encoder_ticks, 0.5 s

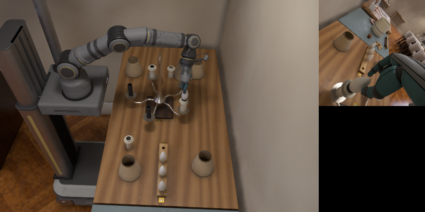R joints 0 52 16 55 135 -94 -57, 572 -26 247, 0 0 -100, -26 -97 0, 16, tips 9 19 105, 14 57 105, 6 38 53. Torso joints 591. Base. Camera 481 -927 1165, -2 65 -76, 100 4 1
2043,2645,2234,2669,3582,979,1394,16,9,19,105,14,57,105,6,38,53,591,0,0,2048

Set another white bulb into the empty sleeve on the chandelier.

2131,2550,2231,2732,3591,974,1348,36,11,7,105,13,72,105,6,37,61,591,0,0,2048
